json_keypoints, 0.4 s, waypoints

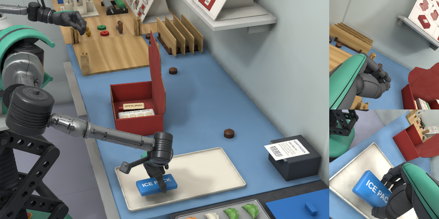R 239 -572 56, 20 -7 -98, 27 96 -1, 51, tips 14 5 124, 21 70 125, 4 70 126, -12 67 121, -27 67 109. L 482 211 213, 1 -95 -31, -100 1 -7, 0, tips 15 -41 124, 21 -51 126, 4 -49 125, -13 -51 122, -28 -53 109. Base. Camera -424 -1422 975, 54 66 -53, 77 -64 -1
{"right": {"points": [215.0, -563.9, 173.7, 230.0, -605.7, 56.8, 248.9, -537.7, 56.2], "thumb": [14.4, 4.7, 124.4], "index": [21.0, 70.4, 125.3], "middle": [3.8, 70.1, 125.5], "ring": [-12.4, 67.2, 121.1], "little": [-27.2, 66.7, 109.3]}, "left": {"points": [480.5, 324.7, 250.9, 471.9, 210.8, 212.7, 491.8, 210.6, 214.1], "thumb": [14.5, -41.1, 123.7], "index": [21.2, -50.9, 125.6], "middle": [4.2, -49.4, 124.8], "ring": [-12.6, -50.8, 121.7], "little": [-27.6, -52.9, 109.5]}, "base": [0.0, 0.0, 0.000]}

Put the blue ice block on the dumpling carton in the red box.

{"right": {"points": [235.2, -492.1, 216.3, 252.9, -526.3, 99.3, 267.1, -472.2, 99.0], "thumb": [15.6, 18.9, 124.0], "index": [20.8, 63.1, 123.8], "middle": [3.9, 67.1, 124.7], "ring": [-12.3, 65.5, 120.8], "little": [-27.2, 66.5, 109.2]}, "left": {"points": [480.1, 325.9, 251.1, 471.8, 212.2, 212.4, 491.8, 212.0, 213.9], "thumb": [15.6, -43.4, 123.1], "index": [20.9, -48.8, 124.8], "middle": [4.3, -48.9, 124.4], "ring": [-12.6, -51.0, 121.7], "little": [-27.5, -53.7, 109.4]}}
